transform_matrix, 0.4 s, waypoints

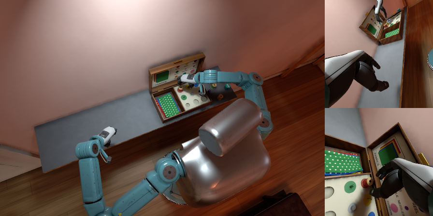R 499 -90 144, 10 -10 -99, 75 66 1, 42, tips 15 19 124, 21 75 126, 4 75 126. L 337 420 183, 0 1 -100, -70 72 0, 30, tips 15 -16 124, 15 -78 125, 6 -43 74. Base. Camera 69 347 1136, 32 -23 -92, -40 -91 9
right matrix: -0.653 0.751 0.097 0.499 0.744 0.660 -0.103 -0.090 -0.142 0.005 -0.990 0.144; gripper: 0.042; thumb: 0.015 0.019 0.124; index: 0.021 0.075 0.126; middle: 0.004 0.075 0.126
left matrix: -0.715 -0.699 0.004 0.337 -0.699 0.715 0.006 0.420 -0.007 0.002 -1.000 0.183; gripper: 0.030; thumb: 0.015 -0.016 0.124; index: 0.015 -0.078 0.125; middle: 0.006 -0.043 0.074
base: 0.000 0.000 0.000

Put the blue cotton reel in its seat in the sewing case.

right matrix: -0.655 0.750 0.092 0.499 0.742 0.662 -0.106 -0.090 -0.140 -0.001 -0.990 0.144; middle: 0.003 0.075 0.126
left matrix: -0.725 -0.689 0.011 0.337 -0.689 0.725 0.007 0.420 -0.013 -0.002 -1.000 0.183; gripper: 0.045; thumb: 0.015 -0.004 0.125; index: 0.017 -0.091 0.126; middle: 0.006 -0.049 0.095
